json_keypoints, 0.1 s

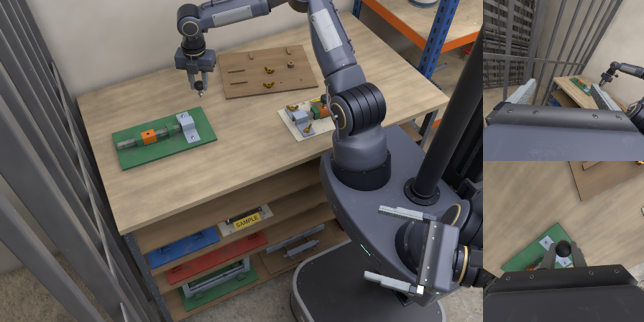R 351 -588 127, 0 0 -100, -82 58 0, 28. L 285 163 312, 69 -72 -7, -68 -68 29, 110. Base. Camera 635 415 1003, -24 -59 -77, -91 42 -4
{"right": {"points": [350.5, -587.9, 247.3, 370.5, -601.9, 127.4, 331.4, -574.1, 127.3]}, "left": {"points": [202.5, 249.9, 320.3, 241.2, 119.4, 330.8, 329.1, 207.2, 292.6]}, "base": [0.0, 0.0, 0.000]}

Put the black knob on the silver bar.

{"right": {"points": [399.8, -577.7, 245.3, 409.7, -580.8, 125.3, 390.8, -574.3, 125.3]}, "left": {"points": [202.5, 249.7, 320.1, 241.2, 119.3, 330.9, 329.1, 207.0, 292.6]}}
